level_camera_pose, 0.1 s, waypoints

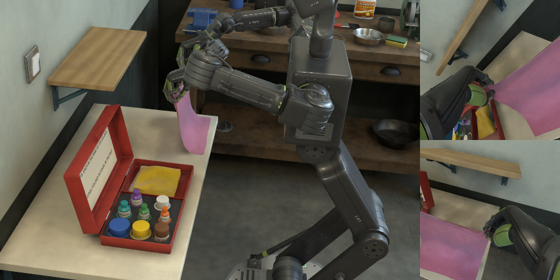R -45 927 1962, -17 86 -47, -98 -11 15, 0, tips 15 42 123, 25 52 125, 5 52 124, -10 43 56, -22 42 51. L -70 931 1725, -14 98 -14, 98 11 -17, 0, tips 16 -45 122, 24 -55 125, 6 -54 124, -10 -43 56, -22 -42 51. Base. Camera 1965, 3 53 85, 100 -5 0
R489732740483586453402489515000t500500500i500500500m500500500r500500500l500500500 L482733681486598486598511483000t500500500i500500500m500500500r500500500l500500500 B500500500

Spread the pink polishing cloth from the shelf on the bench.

R484734740487587452401493515000t503515493i497490496m500493496r500499500l501500501 L477735681490598485598507483001t501487495i498509497m500507497
